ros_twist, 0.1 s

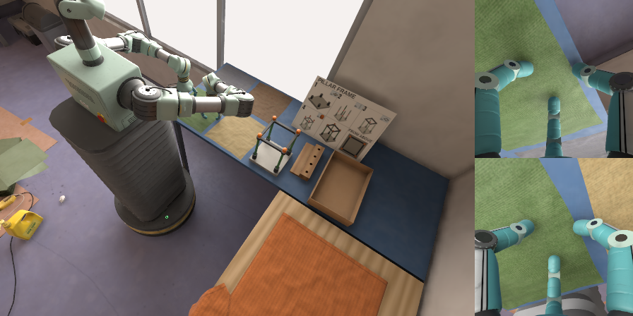R 430 -184 815, 0 1 -100, -87 -50 0, 57, tips 0 -36 147, 31 18 146, -32 19 146. L 427 6 815, 0 -1 -100, 0 100 -1, 56, tips 0 34 147, 33 -18 147, -32 -18 147. Base. Camera -296 -799 1875, 46 26 -85, 59 -81 7

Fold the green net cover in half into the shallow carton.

right_twist: {linear: {x: 0.000, y: 0.000, z: 0.000}, angular: {x: 0.00, y: 0.00, z: 0.00}}
right_gripper: {position: 0.039}
right_thumb: {thumb_x: 0.000, thumb_y: 0.018, thumb_z: 0.003}
right_index: {index_x: -0.020, index_y: -0.009, index_z: 0.001}
right_middle: {middle_x: 0.012, middle_y: -0.008, middle_z: 0.001}
left_twist: {linear: {x: 0.000, y: 0.000, z: 0.000}, angular: {x: 0.00, y: 0.00, z: 0.00}}
left_gripper: {position: 0.037}
left_thumb: {thumb_x: 0.000, thumb_y: -0.019, thumb_z: 0.000}
left_index: {index_x: -0.013, index_y: 0.006, index_z: 0.003}
left_middle: {middle_x: 0.013, middle_y: 0.005, middle_z: 0.003}
cmd_vel: {linear: {x: 0.000, y: 0.000}, angular: {z: 0.00}}
